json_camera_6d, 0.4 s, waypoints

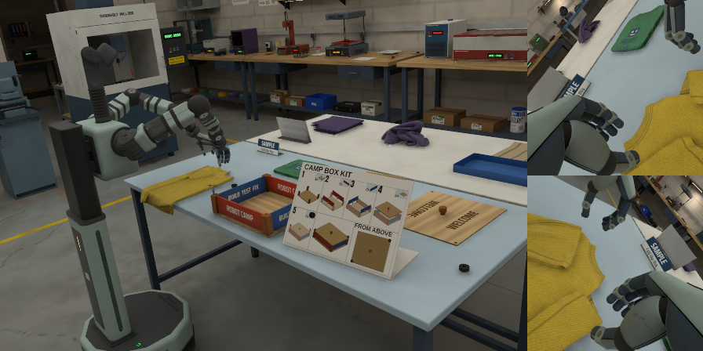R -203 -62 2306, 0 93 37, 27 -35 90, 32, tips 12 17 104, 18 62 105, 4 62 105, -11 61 102. L -282 -117 2450, 13 96 24, -94 20 -28, 32, tips 12 -17 105, 18 -62 105, 4 -61 105, -11 -62 102. Base. Camera 1613, -10 -93 -34
{"right": {"position": [-0.203, -0.062, 2.306], "rotation": [-0.964, -0.097, 0.247, 0.265, -0.353, 0.897], "gripper": 0.032, "thumb": [0.012, 0.017, 0.104], "index": [0.018, 0.062, 0.105], "middle": [0.004, 0.062, 0.105], "ring": [-0.011, 0.061, 0.102]}, "left": {"position": [-0.282, -0.117, 2.450], "rotation": [0.321, 0.191, -0.928, -0.938, 0.200, -0.283], "gripper": 0.032, "thumb": [0.012, -0.017, 0.105], "index": [0.018, -0.062, 0.105], "middle": [0.004, -0.061, 0.105], "ring": [-0.011, -0.062, 0.102]}, "base": [0.000, 0.000, 0.000]}

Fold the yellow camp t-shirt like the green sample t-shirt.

{"right": {"position": [-0.180, -0.045, 2.349], "rotation": [-0.797, -0.228, 0.560, 0.604, -0.271, 0.749], "gripper": 0.032, "thumb": [0.013, 0.016, 0.105], "index": [0.018, 0.062, 0.105], "middle": [0.004, 0.062, 0.105], "ring": [-0.011, 0.061, 0.102]}, "left": {"position": [-0.243, -0.077, 2.457], "rotation": [-0.060, 0.249, -0.967, -0.993, 0.079, 0.082], "gripper": 0.032, "thumb": [0.012, -0.017, 0.105], "index": [0.018, -0.062, 0.105], "middle": [0.004, -0.061, 0.105], "ring": [-0.010, -0.062, 0.102]}, "base": [0.000, 0.000, 0.000]}
